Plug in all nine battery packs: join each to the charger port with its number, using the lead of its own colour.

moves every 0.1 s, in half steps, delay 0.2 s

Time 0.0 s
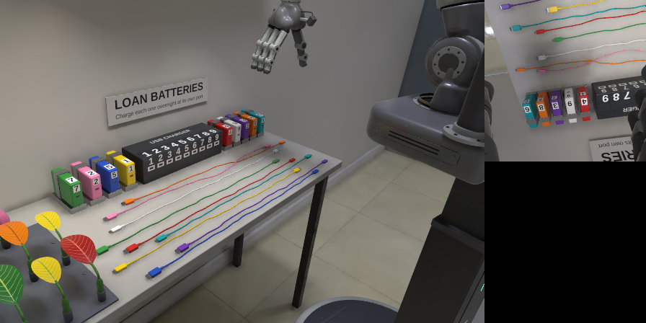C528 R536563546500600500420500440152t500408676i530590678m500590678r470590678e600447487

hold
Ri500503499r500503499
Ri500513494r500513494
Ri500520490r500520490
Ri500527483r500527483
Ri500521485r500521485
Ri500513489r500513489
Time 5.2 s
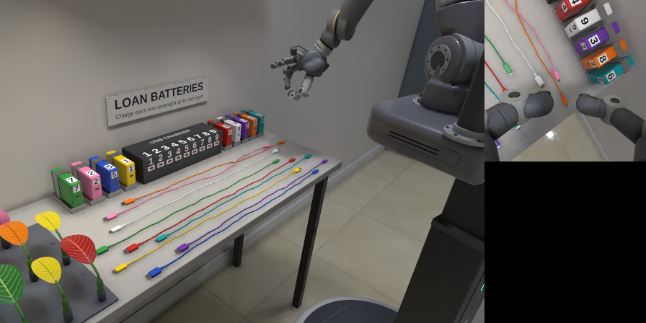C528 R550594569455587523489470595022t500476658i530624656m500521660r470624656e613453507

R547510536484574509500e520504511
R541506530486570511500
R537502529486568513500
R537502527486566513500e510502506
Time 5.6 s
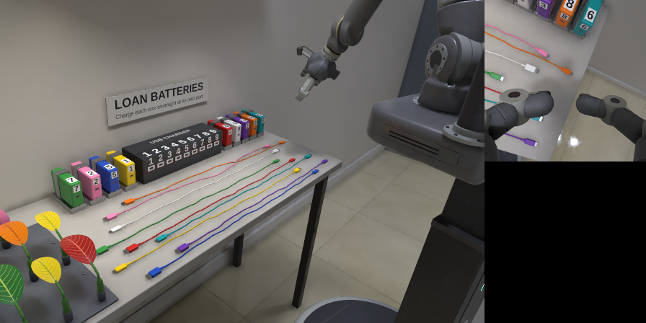C528 R562597578466588534547484587022t500476658i530625656m500521660r470624656e618455510

R531498527488566512500e516504509
R531498525489566514500e518504509
R529498523491564514500e514504507
R527498517491564514500e514504507
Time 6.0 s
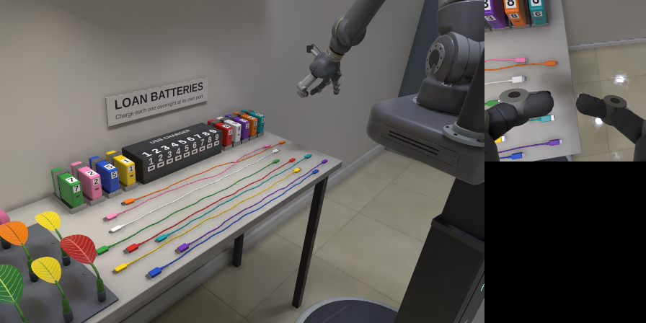C528 R570598584477589540585499553022t500476658i530625656m500521660r470625656e621455512

R527498515491564516500e514504505
R527498513491564518500e514504505
R522498509491562518500e514504505
R520498507491562516500e512504506
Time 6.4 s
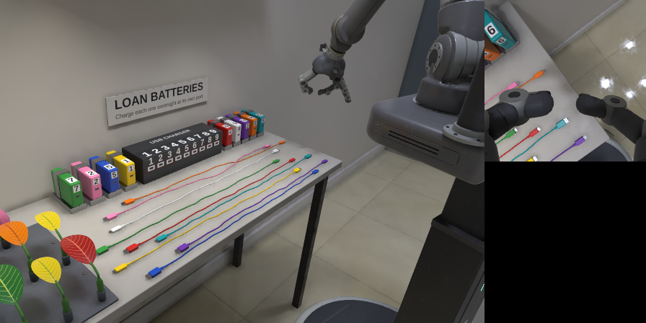C528 R576598588486590542599513506022t500476658i530625656m500521660r470625656e624456513

R518498503491562516500e512504508
R516500499491562518500e512504508
R514500499493562518500e510506508
R510500498493560516500e510506506
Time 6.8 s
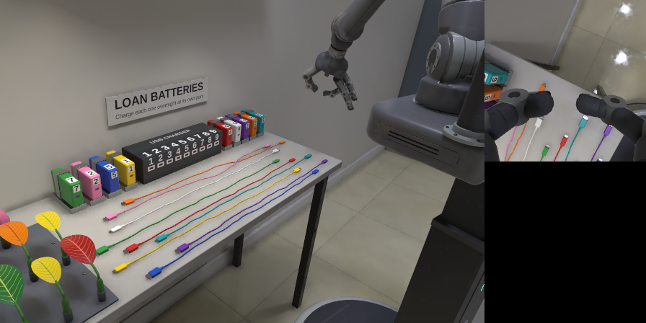C528 R581597589494591540587525458022t500476658i530625656m500521660r470624656e627457515

R510500494491558516500e510506506
R508500492491558516500e510504506
R506500492491556514500e510506508
R504500490491554514500e510506508
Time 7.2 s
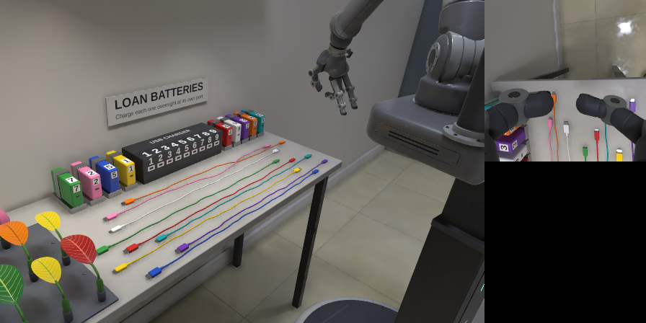C528 R583597588499593536555530422022t500476658i530625656m500521660r470625656e629458516

R502500488491554514500e510504506
R499498486491552514500e508504506
R501498486490550512500e510504506
R499498486490548510500e510506506
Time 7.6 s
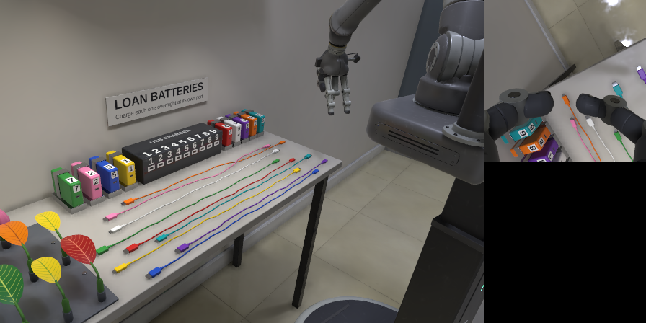C528 R584597585502596529514528405022t500476658i530625656m500521660r470625656e631459517

R497498484490546510500e508506506
R497498484492544508500e508506506
R497498484492542508500e508506506
R495498484490540508500e508506506
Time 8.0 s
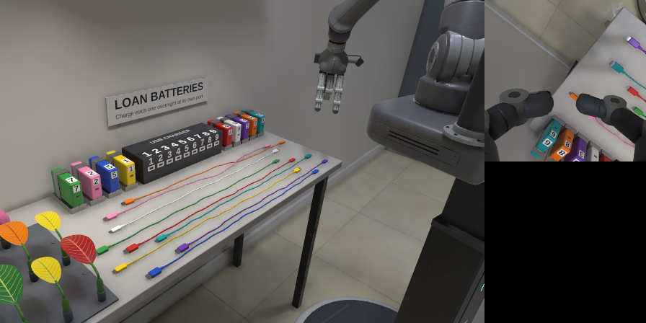C528 R584597581503598521477521405022t500476658i530625656m500521660r470625656e633460518

R495496486490538506500e506504506
R495496486492536504500e506504504
R495496486492534504500e508504504
R495496486492530506500e508504504
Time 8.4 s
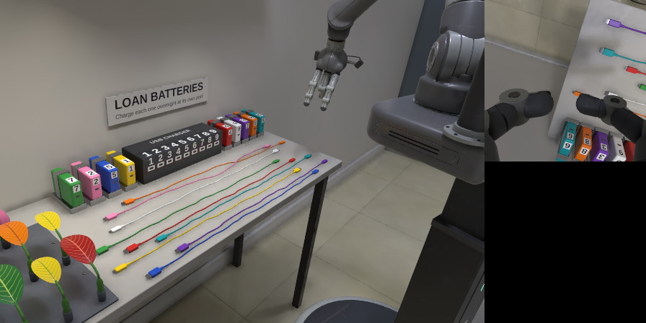C528 R583596578503599514448513416022t500476658i530625656m500521660r470624656e635461519

R496496488492528504500e506504504
R494496488492526504500e506504504
R494496488494524504500e506504502
R496496490494522502500e504502502
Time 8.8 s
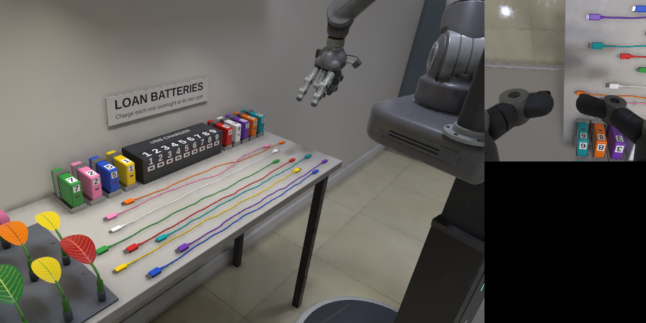C528 R582595575502600508429507430022t500476658i530625656m500521660r470624656e636462520

R496496490494520502500e504504504
R496496492494516502500e504502502
R498498494496514502500e504502502
R498498494496512500500
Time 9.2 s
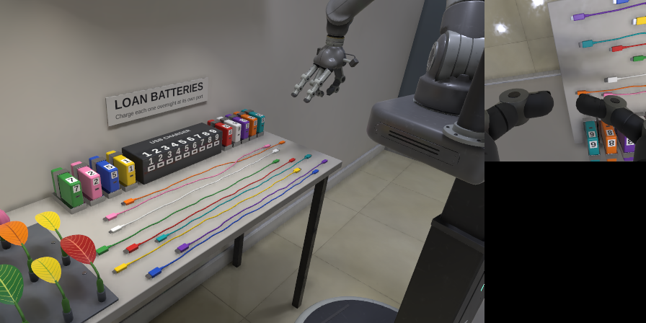C528 R581594572501600503418502442022t500476658i530625656m500521660r470624656e637462520

R498498494496510500500
R498498496498506500500
R498498498500504500500
hold
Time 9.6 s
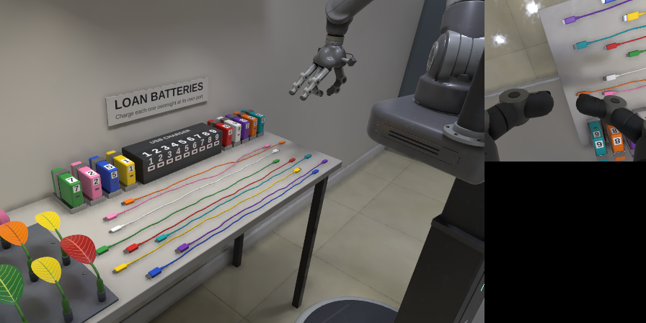C528 R580594571500600500414500450022t500476658i530625656m500521660r470624656e637462520

hold
hold
B500500502
B500500508
